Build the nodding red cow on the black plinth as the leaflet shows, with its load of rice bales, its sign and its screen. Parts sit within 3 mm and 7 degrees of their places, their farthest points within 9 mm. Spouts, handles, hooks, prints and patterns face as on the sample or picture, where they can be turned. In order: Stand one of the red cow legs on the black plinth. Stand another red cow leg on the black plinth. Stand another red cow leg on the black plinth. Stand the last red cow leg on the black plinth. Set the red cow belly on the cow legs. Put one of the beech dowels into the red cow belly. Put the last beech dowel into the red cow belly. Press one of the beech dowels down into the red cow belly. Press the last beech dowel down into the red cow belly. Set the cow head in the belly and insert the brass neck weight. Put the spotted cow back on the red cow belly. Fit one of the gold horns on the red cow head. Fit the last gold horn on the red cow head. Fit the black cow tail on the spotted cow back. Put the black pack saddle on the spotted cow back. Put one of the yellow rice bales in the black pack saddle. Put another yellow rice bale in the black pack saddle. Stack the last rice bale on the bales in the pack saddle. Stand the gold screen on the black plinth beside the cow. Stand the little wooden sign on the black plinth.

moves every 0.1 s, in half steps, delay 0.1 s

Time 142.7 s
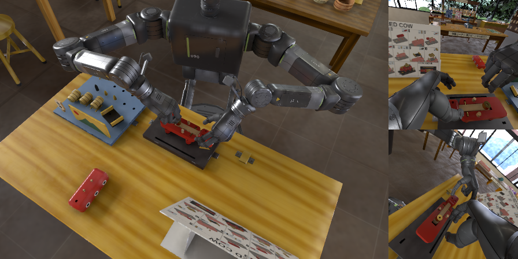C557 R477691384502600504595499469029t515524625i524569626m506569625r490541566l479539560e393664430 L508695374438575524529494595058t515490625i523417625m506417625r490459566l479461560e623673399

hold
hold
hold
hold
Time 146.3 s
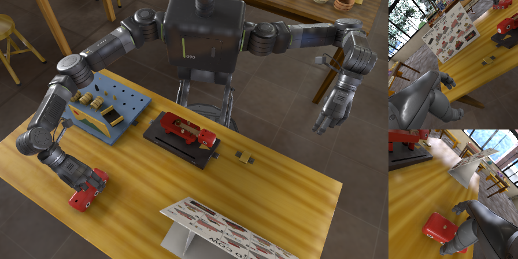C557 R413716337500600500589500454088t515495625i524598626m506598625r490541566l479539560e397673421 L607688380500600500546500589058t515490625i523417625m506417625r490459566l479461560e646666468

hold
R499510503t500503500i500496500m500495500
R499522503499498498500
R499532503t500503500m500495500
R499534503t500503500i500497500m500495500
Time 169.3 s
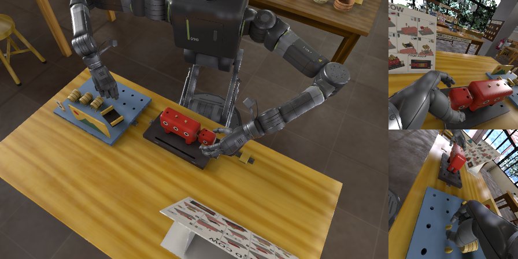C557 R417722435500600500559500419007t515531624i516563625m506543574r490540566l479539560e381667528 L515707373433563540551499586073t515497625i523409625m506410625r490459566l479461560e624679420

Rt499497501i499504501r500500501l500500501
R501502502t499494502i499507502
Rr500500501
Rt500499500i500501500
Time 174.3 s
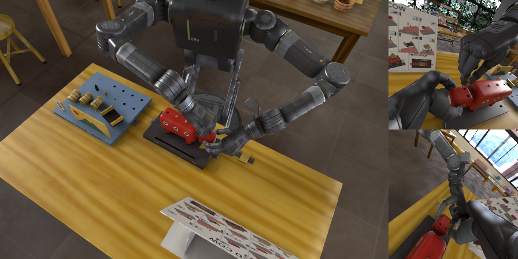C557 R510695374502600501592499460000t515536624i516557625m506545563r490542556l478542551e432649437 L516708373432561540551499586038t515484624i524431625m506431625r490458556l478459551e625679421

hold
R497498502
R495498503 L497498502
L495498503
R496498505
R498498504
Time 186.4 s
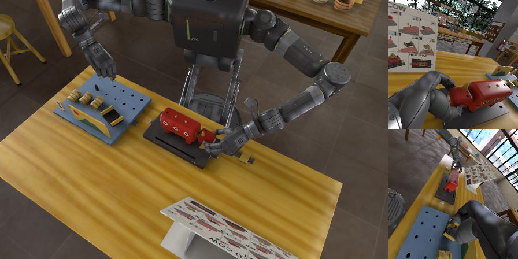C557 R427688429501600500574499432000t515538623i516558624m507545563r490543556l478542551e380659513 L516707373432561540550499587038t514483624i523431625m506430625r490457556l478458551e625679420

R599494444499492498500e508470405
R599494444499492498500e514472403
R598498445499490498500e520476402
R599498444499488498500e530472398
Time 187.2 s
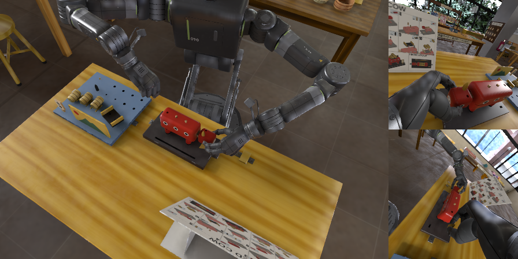C557 R468688405501600500583499444000t515538623i516558624m507545563r490543556l478542551e392649472 L516707373432561540550499587038t515483624i523431625m506430625r490457556l478458551e625679420

R598498445496490498500e565486412
R596498446497492499500e572484416
R596500446499492498500e577490420
R596496446499492498500
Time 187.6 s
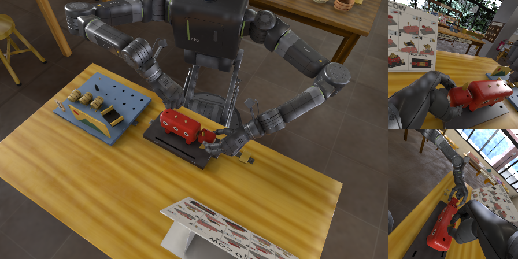C557 R489688393502600500586498450000t515538623i516558624m507545563r490543556l478542551e407646454 L516707373432561540550499587038t515483624i523431625m506430625r490457556l478458551e625679421

R596502446499492498500
R596504446497490499500
R588510449496486498500e588514444
R560524467496488498500
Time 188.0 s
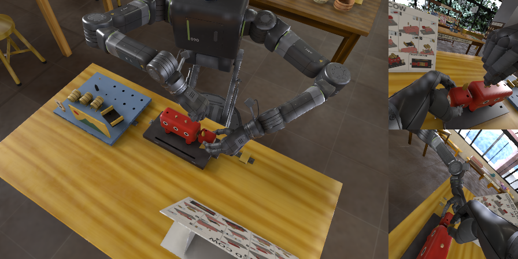C557 R509689381503600500590497457000t515538623i516558624m507545563r490543556l478542551e425648440 L516708373432561540550499587038t515483624i523431625m506430625r490457556l478458551e625679421

R525536487497492499500
R502526499499496498500
Lt501471493i499515496
hold
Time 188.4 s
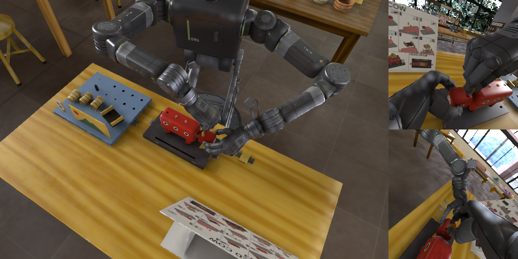C557 R512694379504600499592496460000t515538623i516558624m507545563r490543556l478542551e428651438 L516707373432561540550499587038t515484624i523431625m506430625r490457556l478458551e625679420

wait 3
R497498502
hold
R498498504
R498498504
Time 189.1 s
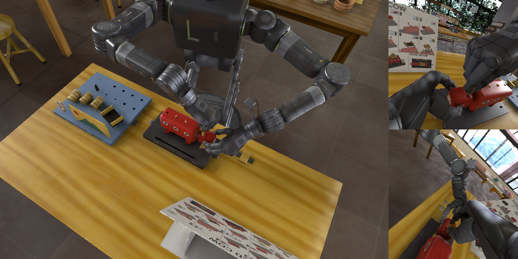C557 R512694379504600499592496460000t515538623i516558624m507545563r490543556l478542551e428651438 L516707373432561540550499587038t514484624i523431625m506430625r490457556l478458551e625679421

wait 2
R499502503502500503500
R499506503503498505500
R502506503
R499504503
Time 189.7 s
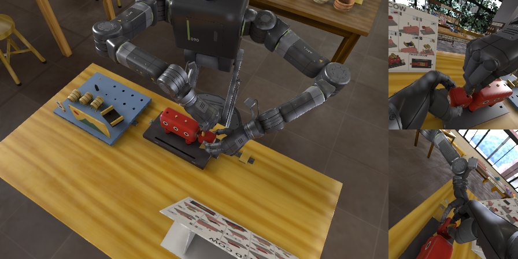C557 R512696380501600501592499461000t515538623i516558624m507545563r490543556l478542551e429651437 L516707373432561540550499587038t514484624i523431625m506430625r490457556l478458551e625679421

R498502501
R497502502
R499502503
R499502503 Lt503471493
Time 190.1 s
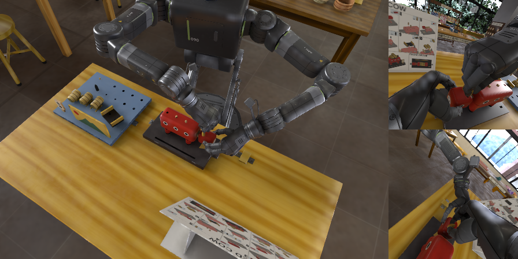C557 R512696379501600501592499461000t515538623i516558624m507545563r490543556l478542551e429652437 L516708373432561540550499587038t514484624i523431625m506430625r490457556l478458551e625679421

hold
hold
hold
R499502503
R499506503
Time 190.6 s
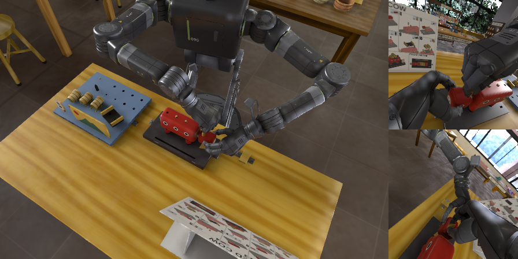C557 R512697379501600501592499461000t515538623i516558624m507545563r490543556l478542551e429652437 L516708373432561540550499587038t514484624i523431625m506430625r490457556l478458551e625679421

R498510504
R497510502
R498510501
R498508501
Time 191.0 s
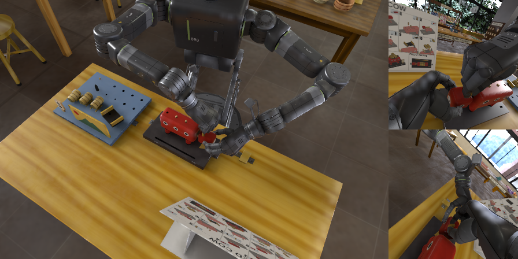C557 R512699380501600501592499461000t515538623i516558624m507545563r490543556l478542551e429653437 L516708373432561540550499587038t514484624i523431625m506430625r490457556l478458551e625679421

R499506503
hold
hold
R497502502t501509498i501492498 L499496503t503478496i499512497m500511497
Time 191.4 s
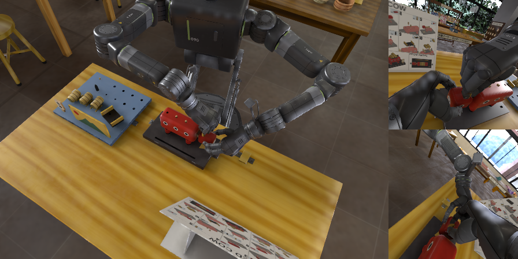C557 R512699380502600501592499461000t516538623i516558624m507545563r490543556l478542551e429653437 L516708373432561540550499587038t514483624i523431625m506430625r490457556l478458551e625679420

R499498503t500503499i500497499 L499498503t501492499i500504499m500504499
Rt500499500i500501500 Lt500501500i500499500m500499500
Lt500501500i500499500
Rt500498500i500502500 Lt500501500i500498500m500498500
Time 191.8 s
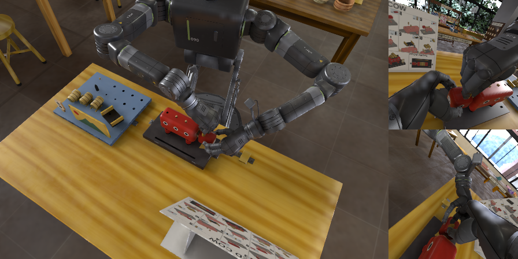C557 R512699380501600501592499461001t515536624i516560624m507545563r490543556l478542551e429653437 L516708373432561540550499587042t514486624i524429625m506429626r490457556l478458551e625679421

R499494503t500498500i500502500 Lt500502500i500498500m500498500
R499472503t500492500i500507500m500500502r500499501l500499501 Lt500504500i500493500m500493500r500501501l500501501
R493446504500504500500t500489500i499509500r500497503 L501496502t501507500i500489500m500489500r500501502
R473432517500512500500i499507501m500499507r500498506l500499504e478454521 L508482497t501504500r500502506l501502505
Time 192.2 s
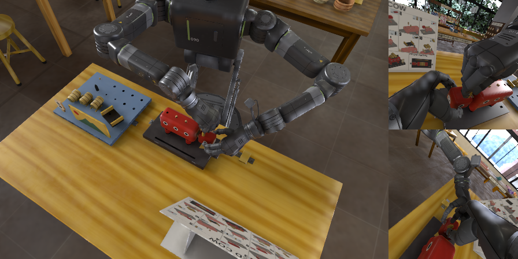C557 R512694380501600501592499460011t515529624i516566624m507545564r490541557l478541551e429651437 L516708373432561540550499587053t514490624i524422625m506422626r490458557l478459551e625679421

R448436533500520500500t500494501m499500506r500499504l501497505 L518466491t501501500m500495499r500501504l501501504
R423454547498520501500i500502501m499500506r500500503l501499506 L535452480l501501506
R408474556500516500500m500500502r500500502 L551446468500500500500t500498500r500502503
R401488561500512500500m500500502r500500502l500501503e412490570 L563448458t500499500r500502503l500501504
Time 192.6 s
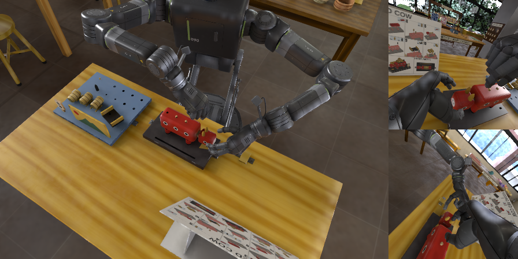C557 R498685388501600500586499448019t515523625i515571626m506544571r490540562l479539557e415644448 L523699369431561540550499587059t515490624i524417625m506417625r490460562l479460558e627677422

R400492559500510500500m500500502r500500502l500500502 L570454453r500501503l500500502
R402496558501510502500r500500502 L576456452
R400498559501512502500m500500502r500500502 L576460452r500499501
R401498561501512502500r500500502e432514586 L574462453r500499501
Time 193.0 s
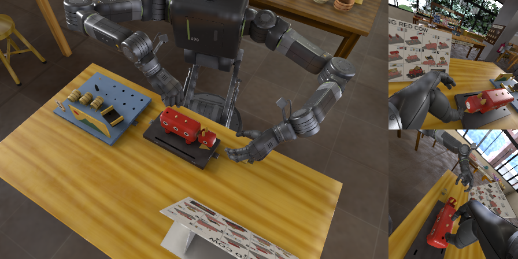C557 R477684400501600499581499442019t515523625i515571626m506544573r490540565l478539559e398644464 L538691358431561540550499587058t515490624i524417625m506417625r490461564l478461560e628675423

R399498562502512499500e439514594 L569466456r500499501
R399498562502514499500m500499501e447516595 L549486469r500500501
R400498559501514502500e452520599 L527506483r500500501
R400498559501514502500e461524598 L511512495
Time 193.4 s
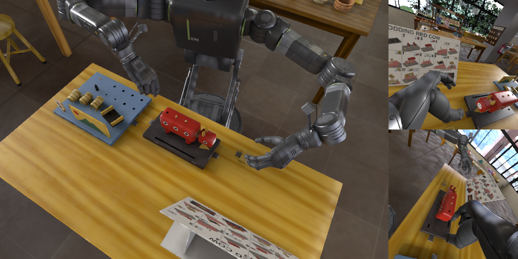C557 R457684412501600499575499434019t515523625i515571626m506543574r490540566l478539559e386648485 L549688351431561540550499587058t515490624i524417625m506417625r490460566l478461560e627675422

R401498561501512502500
R399498562501512502500
R400498559500514500500 L498498501
R402500558500514500500
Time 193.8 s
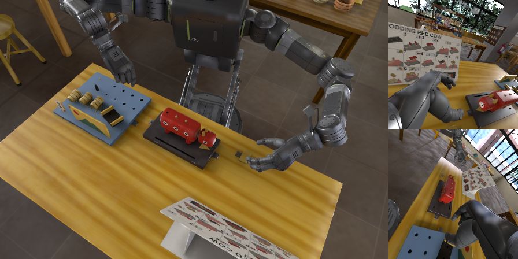C557 R436684424501600499568499427019t515523625i515571626m506543574r490540566l478539559e381655506 L550689351431561540550499587058t515490624i524417625m506417625r490460566l478461560e627675422

R402500558501512502500
R403502559501512502500
R403506559501512502500
R403514559501512502500
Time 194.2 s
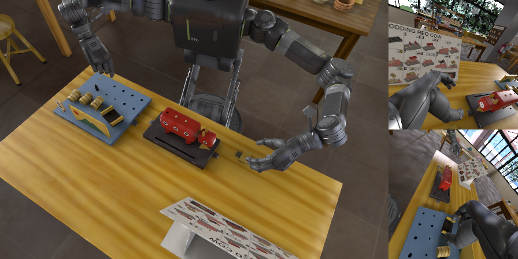C557 R415685436500600499561499421019t515523625i515571626m506543574r490540566l478539559e381663525 L550689351432561540550499587058t515490624i524417625m506417625r490460566l478461560e627675422

R405524556500514500500
R413544550500518500500 L501498502
R428566543501522502500e520530565
R458588527501520502500e519528552 Le502496503
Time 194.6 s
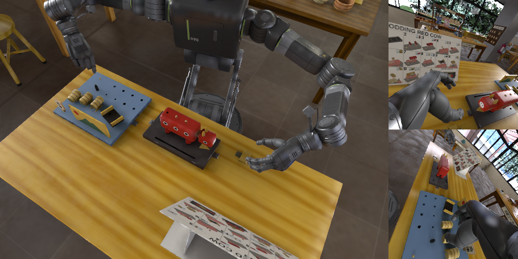C557 R397694447500600499551499414019t515523625i515571626m506543574r490540566l478539559e385669540 L549689351432561540550499587058t515490624i524417625m506417625r490460566l478461560e627675422

R484600512501518502500
R499588503500512500500
R501570502500508500500
R502536499
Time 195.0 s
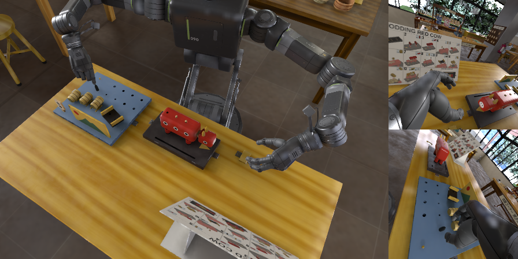C557 R395712448500600500543500410019t515523625i515571626m506543574r490540566l478539559e387671545 L550689351432561540550499587058t515490624i524417625m506417625r490460566l478461560e627675422

hold
hold
hold
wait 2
R502498499 L503498501
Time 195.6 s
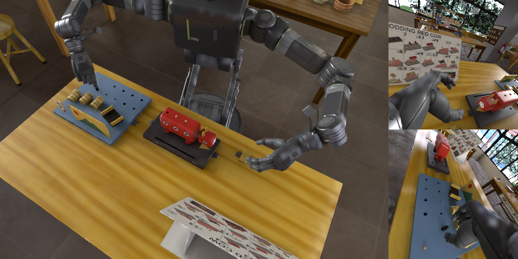C557 R395714448500600500542500409019t515523625i515571626m506543574r490540566l478539559e387671546 L550689351432561540550499587058t515490624i524417625m506417625r490460566l478461560e627675422

hold
R503498501
hold
hold
hold
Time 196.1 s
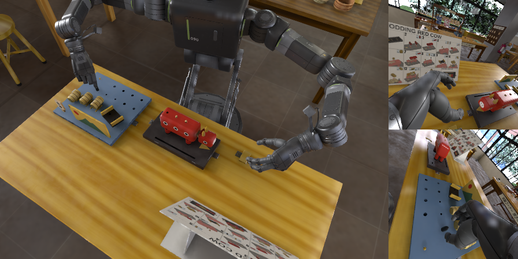C557 R396714448500600500542500409019t515523625i515571626m506543574r490540566l478539559e387671546 L550689351432561540550499587058t515490624i524417625m506417625r490460566l478461560e627675422

R501510502501502502500t500506500i500494500
R499522503
R499534503t500503500i500496500
R499538503t500506499i500494499m500500499r500500499
R501532502t500502500i500498500m500501500r500500501
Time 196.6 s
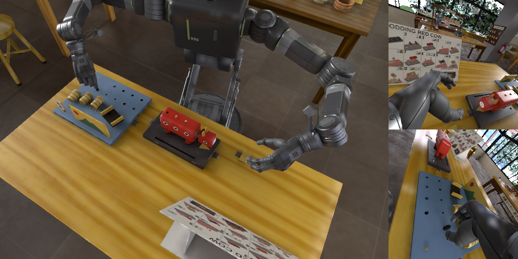C557 R395719448499600500541501409011t515528625i515566626m506543574r490540566l478539559e387671546 L550689351432561540550499587058t515490624i524417625m506417625r490460566l478461560e627675422

R500522500t500504499i500494499r500500499
R500510500t500499500i500501500m500500501r500500501
hold
hold
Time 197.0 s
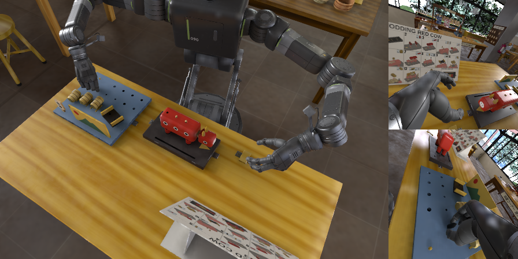C557 R395723448499600500542501409007t515531624i515562625m506544574r490540566l478539559e387671546 L550689351432561540550499587058t515490624i524417625m506417625r490460566l478461560e627675422

hold
Rt500502500i500498500
Rt500504500i500495500
Rt500504500
Rt500504500i501495500
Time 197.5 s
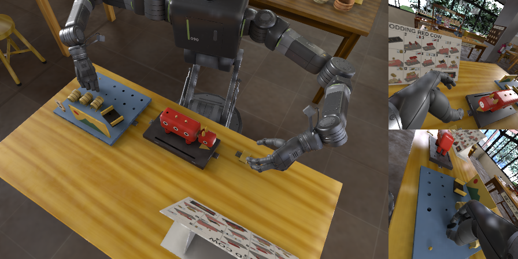C557 R395723448499600500541500409003t515533624i516560626m506543574r490540567l478539559e387671546 L550689351432561540550499587058t515490624i524417625m506417625r490460566l478461560e627675422

Rt500504500i501495500
Rt500501499i501498499
Rt500506498i501493497m500500498r500500498l501500499
Rt501512496i502488495m500500497r500500497l501500497
